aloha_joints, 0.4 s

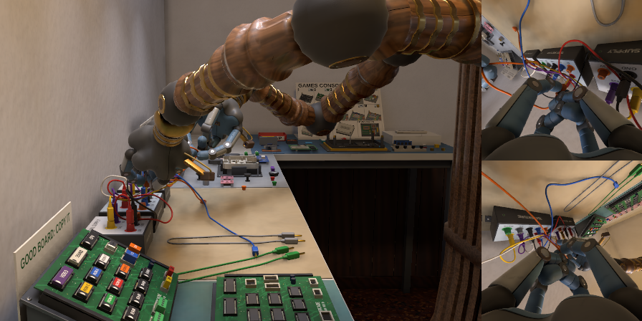R joints 77 58 -90 134 71 -57 -26, 602 -120 162, 44 69 -58, 0 64 77, 0, tips 0 22 145, 10 0 173, 0 -24 104, -9 0 173. L joints 45 92 -107 111 85 -23 -2, 710 -14 125, 31 -71 -64, -21 60 -77, 0, tips 0 -20 148, 13 0 176, 0 24 106, -13 0 175. Torso joints 300. Base. Camera 581 1174 383, -6 -98 -18, -100 6 0
[0.790, 1.600, -1.868, 1.942, 1.483, -0.402, -0.043, 0.00, 0.000, -0.020, 0.148, 0.013, 0.000, 0.176, 0.000, 0.024, 0.106, -0.013, 0.000, 0.175, 1.341, 1.017, -1.571, 2.341, 1.232, -0.990, -0.451, 0.00, 0.000, 0.022, 0.145, 0.010, 0.000, 0.173, 0.000, -0.024, 0.104, -0.009, 0.000, 0.173, 0.300, 0.000, 0.000, 0.000]

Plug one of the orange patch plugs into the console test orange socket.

[0.776, 1.573, -1.883, 1.924, 1.447, -0.396, -0.032, 0.00, 0.000, -0.026, 0.141, -0.006, 0.000, 0.164, 0.000, 0.025, 0.114, 0.005, 0.000, 0.163, 1.315, 1.044, -1.532, 2.334, 1.294, -1.008, -0.453, 0.00, 0.000, 0.026, 0.140, 0.002, 0.000, 0.168, 0.000, -0.024, 0.108, -0.001, 0.000, 0.168, 0.300, 0.000, 0.000, 0.000]
